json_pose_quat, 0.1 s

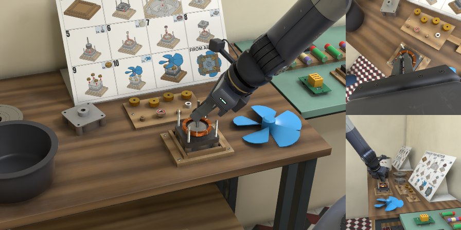R 501 -49 89, 61 18 -77, 28 -96 0, 7. Base. Camera -61 797 772, 49 -66 -56, -80 -60 1
{"arm": {"position": [0.501, -0.049, 0.089], "rotation": [0.047, -0.932, -0.131, -0.333], "gripper": 0.007}, "base": [0.000, 0.000, 0.000]}

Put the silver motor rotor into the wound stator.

{"arm": {"position": [0.501, -0.049, 0.085], "rotation": [0.048, -0.932, -0.131, -0.334], "gripper": 0.001}}
